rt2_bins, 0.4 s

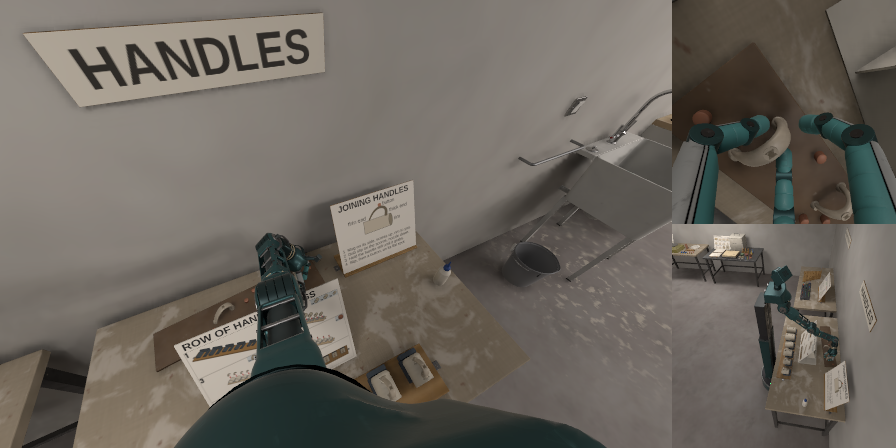R 562 -85 46, -25 -1 -97, -50 85 13, 36, tips 0 -26 152, 23 13 152, -23 13 153. Base. Head -24 48. Camera 102 -32 866, 61 -27 -74, -41 -91 0

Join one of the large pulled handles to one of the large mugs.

0 128 128 124 127 127 128 192 128 128 128 128 128 128 128 128 128 128 128 128 128 128
